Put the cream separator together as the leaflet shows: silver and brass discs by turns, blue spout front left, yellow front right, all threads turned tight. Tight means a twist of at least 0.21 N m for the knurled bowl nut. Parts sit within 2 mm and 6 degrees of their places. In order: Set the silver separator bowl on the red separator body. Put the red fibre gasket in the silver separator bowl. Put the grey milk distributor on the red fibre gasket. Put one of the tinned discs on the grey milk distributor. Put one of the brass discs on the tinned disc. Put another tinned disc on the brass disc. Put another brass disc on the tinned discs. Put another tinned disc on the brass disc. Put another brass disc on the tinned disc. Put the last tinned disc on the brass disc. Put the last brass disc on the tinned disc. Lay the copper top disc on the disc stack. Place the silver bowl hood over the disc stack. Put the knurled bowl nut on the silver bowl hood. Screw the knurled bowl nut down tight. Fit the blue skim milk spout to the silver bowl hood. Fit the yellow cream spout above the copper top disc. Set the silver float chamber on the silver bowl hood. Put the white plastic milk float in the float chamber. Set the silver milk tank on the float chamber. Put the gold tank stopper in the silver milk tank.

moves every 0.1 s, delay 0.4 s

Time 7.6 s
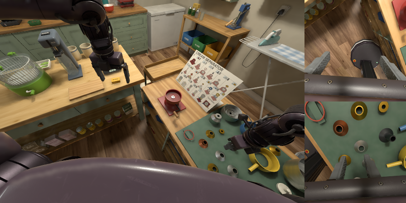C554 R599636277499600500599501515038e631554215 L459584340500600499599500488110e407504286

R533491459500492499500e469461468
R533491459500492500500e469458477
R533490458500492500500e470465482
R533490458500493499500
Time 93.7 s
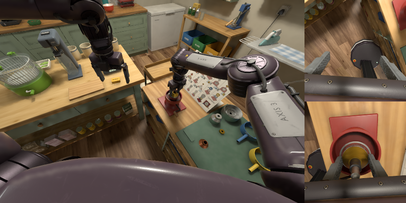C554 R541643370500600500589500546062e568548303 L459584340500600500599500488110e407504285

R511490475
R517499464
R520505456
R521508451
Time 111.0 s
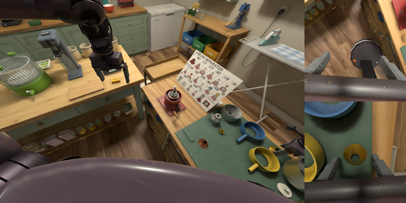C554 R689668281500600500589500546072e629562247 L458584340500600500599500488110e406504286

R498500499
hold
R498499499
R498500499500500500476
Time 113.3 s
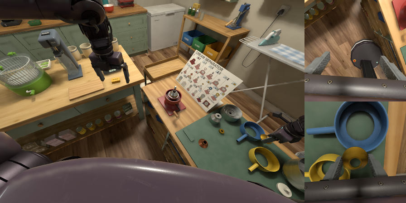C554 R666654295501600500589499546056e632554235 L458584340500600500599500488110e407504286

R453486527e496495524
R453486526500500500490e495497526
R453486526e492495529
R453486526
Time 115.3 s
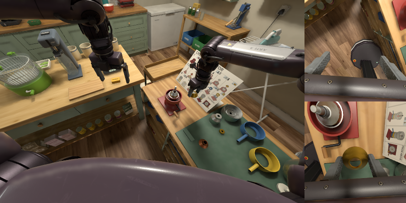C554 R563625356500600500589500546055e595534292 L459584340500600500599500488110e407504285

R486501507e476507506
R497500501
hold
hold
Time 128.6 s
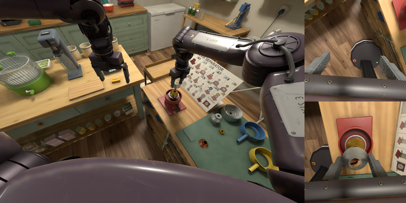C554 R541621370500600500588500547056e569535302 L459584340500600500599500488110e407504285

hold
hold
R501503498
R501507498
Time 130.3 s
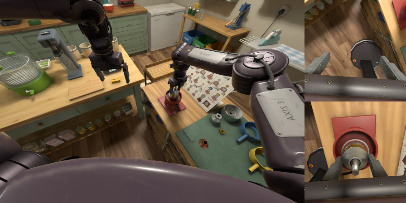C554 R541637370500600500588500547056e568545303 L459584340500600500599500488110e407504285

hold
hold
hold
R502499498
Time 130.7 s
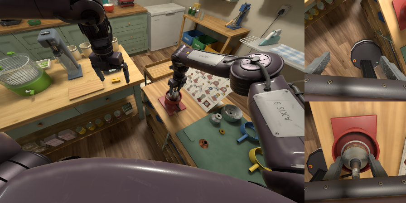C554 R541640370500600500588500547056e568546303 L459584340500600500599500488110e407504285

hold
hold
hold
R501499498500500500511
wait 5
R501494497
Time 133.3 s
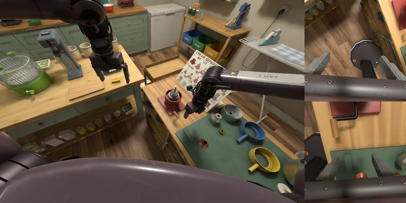C554 R561641324500600500588500547072e612540280 L459584340500600500599500488110e407504286

R521508451e521518451
R521508452
R520508452
R520508452
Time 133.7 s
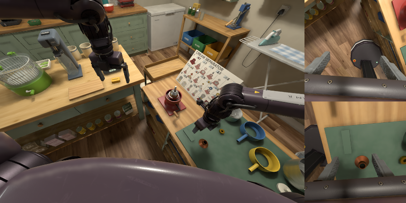C554 R571645303500600500588500547072e624544263 L459584340500600500599500488110e407504286

R520509452e500514429
R521508451e492507426
R521508451e483500424
R521508451e473496427
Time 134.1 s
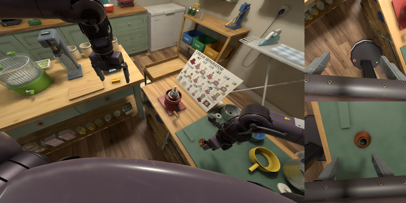C554 R580649282500600500588500547072e632551238 L459584340500600500599500488110e407504286

R520507453e464492432
R520508452e459486439
R520509452500500500500e459476452
R520508452e468462471
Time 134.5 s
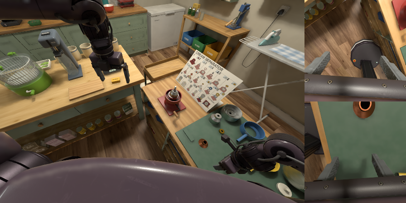C554 R590653260500600500588500547072e628555204 L459584340500600500599500488110e407504287

R520508452e478454487
R521508452e487455500
R521508452e494459508
R519507457e501468514
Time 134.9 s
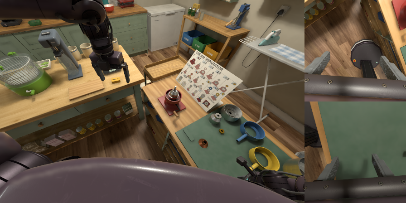C554 R599657240500600500589500547072e610548177 L459584341500600500599500488110e407504287

R515505466e507477518
R509503478e507486514
R503501490e504495506
Re501499501
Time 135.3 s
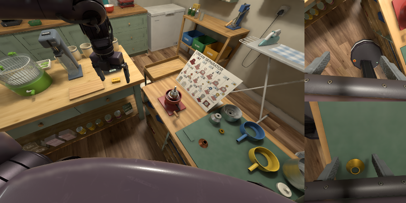C554 R608661219500600500588500547072e604529176 L459584341500600500599500488110e407504287

hold
hold
hold
hold
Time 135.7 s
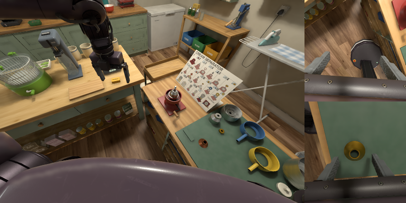C554 R613662208500600500588500547072e606522181 L459584341500600500599500488110e407504287

R498500500
R497499501
hold
hold
hold
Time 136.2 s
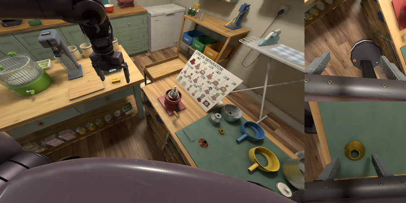C554 R613662208500600500588500547072e606522181 L459584341500600500599500488110e407504287

R499506499e510503509
R499513499e518507515
R499516499e516511511
R499515499
R499512499
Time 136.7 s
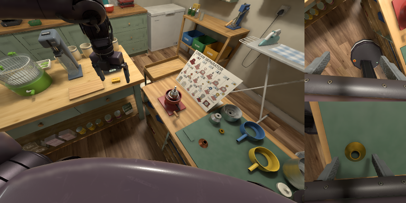C554 R612662209500600500588500547072e606522181 L459584341500600500599500488110e407504287

R499509499
R499505499
R499503500
hold
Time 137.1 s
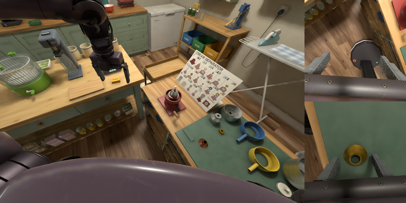C554 R612669209500600500588500547072e612527186 L459584341500600500599500488110e407504287

R499501499
hold
R499500499
hold
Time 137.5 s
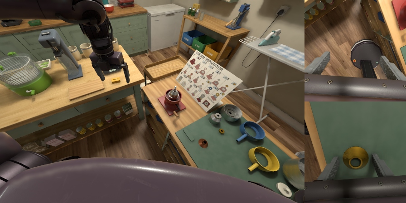C554 R612672209500600500588500547072e615530187 L459584341500600500599500488110e407504287

R499500499500500500476
hold
hold
hold
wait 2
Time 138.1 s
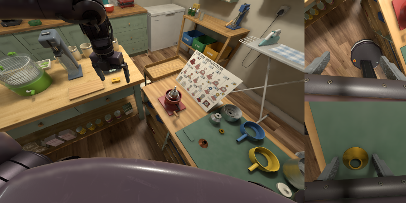C554 R612672209500600500588500547072e615530187 L459584341500600500599500488110e407504287

hold
hold
R498491503
R495482509
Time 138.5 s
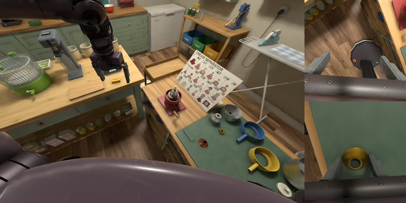C554 R612672209500600500588500547057e615530187 L459584341500600500599500488110e407504287

R489481522
R483484534
R480486542e507506505
R479486545e510512506
R479485546
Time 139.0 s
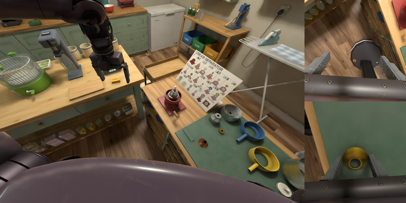C554 R610667212500600500588500547057e613527187 L459584341500600500599500488110e407504287

R479485545
R479486545
R479486546
R479485546
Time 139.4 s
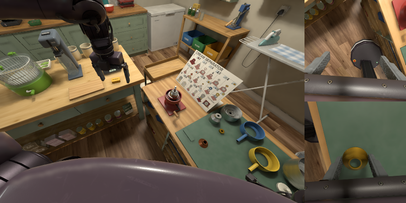C554 R602661231500600500588500547057e615529188 L459584341500600500599500488110e407504287

R479485546
R478486546
R478486545
R479485545
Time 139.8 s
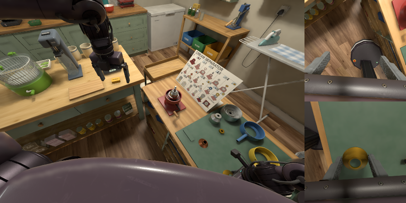C554 R593654252500600500588500547057e624538199 L459584341500600500599500488110e407504287

R479485545
R479485545e495517559
R478485546e491509559
R478485546e488500556
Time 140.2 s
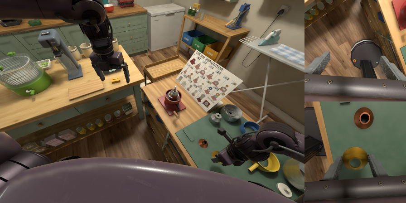C554 R584648272500600500588500547057e632552220 L459584341500600500599500488110e407504286

R478486545e484490554
R479485544e481484550
R479485544e478478546 Le501500502
R479485545e473472544
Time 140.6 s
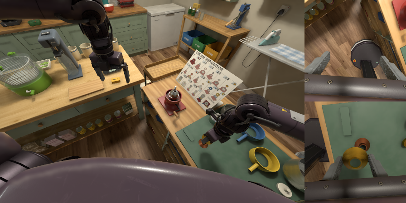C554 R575642293500600500588500547057e631559245 L459584340500600500599500488110e407504286

R479485546e471471540
R479485546e466469537
R479485545e463469533
R479484545e460473530
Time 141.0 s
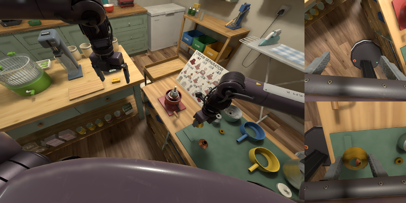C554 R565636313500600500588500547057e623553267 L459584340500600500599500488110e407504286

R480484545e457476527
R480485545e455485526
R479485545e455494524
R479487545
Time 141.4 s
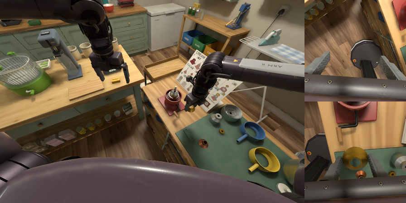C554 R556629334500600499588500547057e608538283 L459584340500600500599500488110e407504286

R481490544
R484495536
R488499526
R494501514
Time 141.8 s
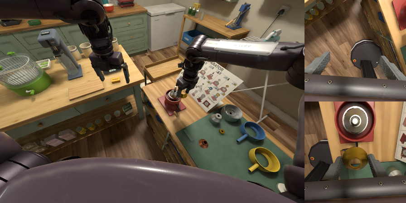C554 R547623355500600499588500547057e589531294 L459584340500600500599500488110e407504286

R500500503
hold
hold
hold
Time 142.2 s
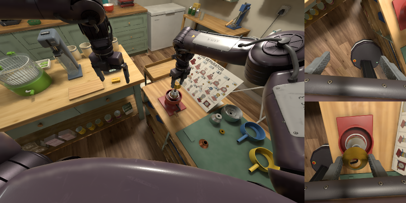C554 R541621369500600499588500547056e570534301 L459584340500600500599500488110e407504285

hold
R501500497
hold
R502499497
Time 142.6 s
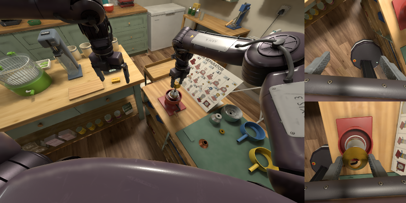C554 R541621370500600500588500547056e568535302 L459584340500600500599500488110e407504286

hold
hold
hold
R500504498
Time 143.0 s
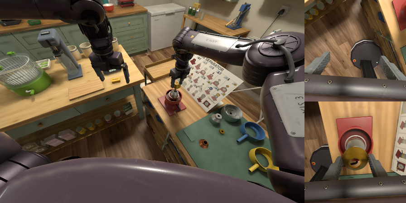C554 R541622370500600500588500547056e569535301 L459584340500600500599500488110e407504285

R501509498
R501514498
R501517498
R501518498
R501517498
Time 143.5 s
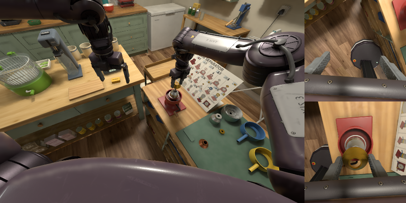C554 R541622370500600500588500547056e569535302 L459584340500600500599500488110e407504285

R501517498
R501517498
R501513498
R501508498
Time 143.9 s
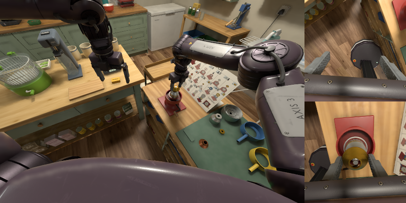C554 R541630370500600500588500547056e569540302 L459584340500600500599500488110e407504285

R501504498
R501502498
hold
hold
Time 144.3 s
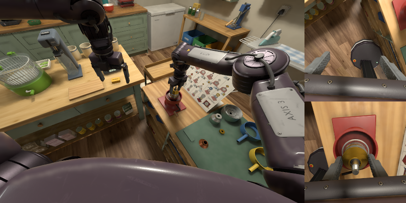C554 R541637370500600500588500547056e568544303 L459584340500600500599500488110e407504285

hold
R501500498500500500510
hold
hold
hold
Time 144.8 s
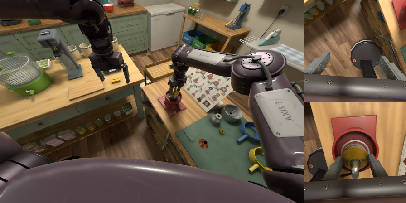C554 R541639370500600500588500547056e568545303 L459584340500600500599500488110e407504285

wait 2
R501494497
R502484495
R506483489e509486497
R511491479
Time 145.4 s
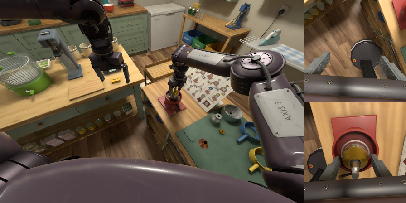C554 R541639370500600500588500547066e568545303 L459584340500600500599500488110e407504285

R517502468
R522510461
R524513457
R523514456
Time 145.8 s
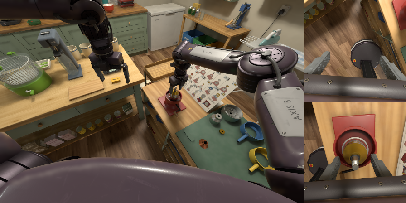C554 R542634368500600500588500547066e571541302 L459584340500600500599500488110e407504285

R523515455499500500479e535501480
R523515456
R523514457500500500500
R523515456
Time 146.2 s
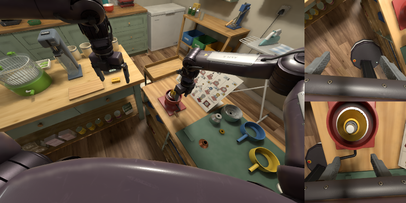C554 R550637352500600500588500547066e590539296 L459584340500600500599500488110e407504285

R523515456
R523515456
R523515456e527516468
R522515456e526520465
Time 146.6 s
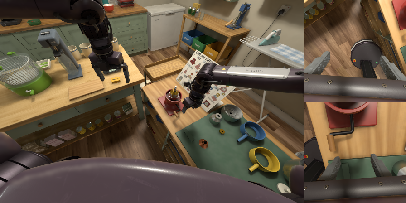C554 R561644333500600500588500547060e606540285 L459584340500600500599500488110e407504286

R523515457e524518461
R523515457
R520513460
R515509470e512509468
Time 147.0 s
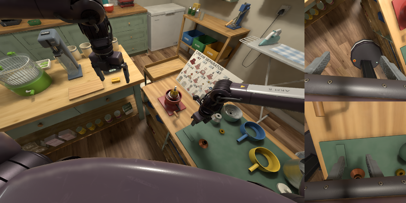C554 R571651314500600500588500547045e619545272 L459584340500600500599500488110e407504286

R509506480e507509478
R504503491
hold
hold
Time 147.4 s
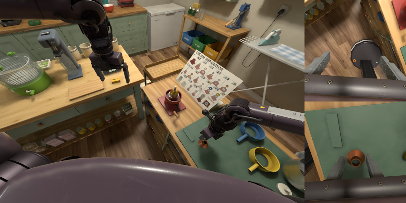C554 R580658296500600500588500547045e629552253 L459584340500600500599500488110e407504286

hold
hold
hold
R499499500
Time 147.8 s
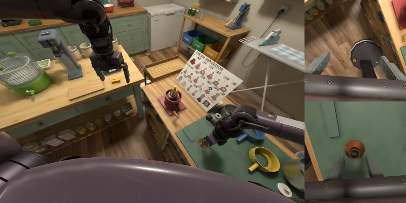C554 R583659291500600500588500547045e630554247 L459584340500600500599500488110e407504286

hold
hold
R499499499
hold
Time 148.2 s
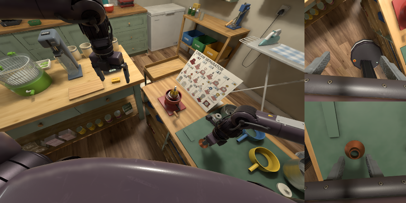C554 R583659291500600500588500547045e630554247 L459584340500600500599500488110e407504286

hold
R499504499
R499510498
R499514498
R499515499
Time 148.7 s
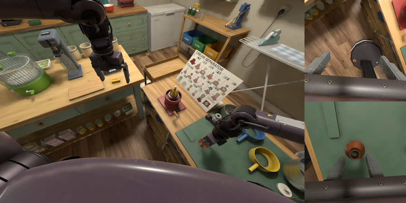C554 R583659291500600500588500547045e630554248 L459584340500600500599500488110e407504286

R500512499
R499506499
R499502499
hold
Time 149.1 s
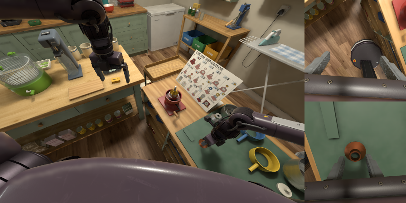C554 R583663291500600500588500547045e630555249 L459584340500600500599500488110e407504286

hold
R500499500500500500473
hold
hold
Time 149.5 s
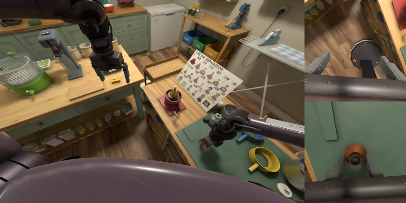C554 R583667291500600500588500547045e629556251 L459584340500600500599500488110e407504286

R499499499
hold
hold
hold
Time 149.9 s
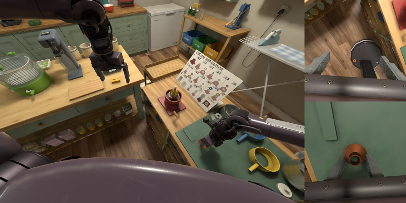C554 R583667291500600500588500547045e629556251 L459584340500600500599500488110e407504286

hold
R498489502
R495478508
R488473520
R481473531e489490533
R479473538e484489538
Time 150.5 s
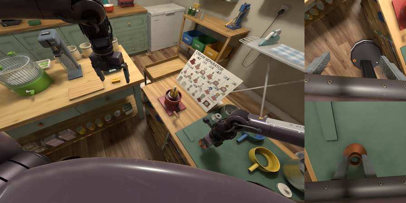C554 R583667291500600500588500547028e629556251 L459584340500600500599500488110e407504286

R478473540e483488536
R478472539e481487535
R478472538
R478473539
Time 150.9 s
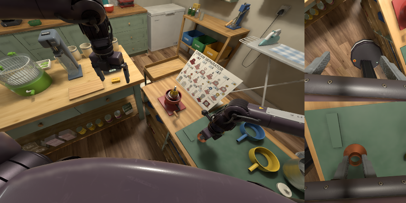C554 R578657300500600500588500547028e627553257 L459584340500600500599500488110e407504287

R478473539e473480531
R478471539e470475529
R478471539e467476527
R479472539e464479526
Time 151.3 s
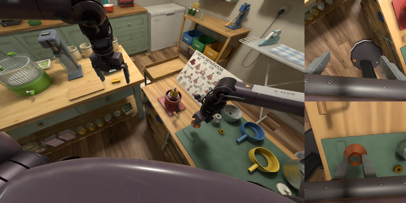C554 R568646318500600500588500547028e619549272 L459585340500600500599500488110e407504286

R479472539e462483524
R479473538e459481521
R479474539e455484520
R479476540e452492520
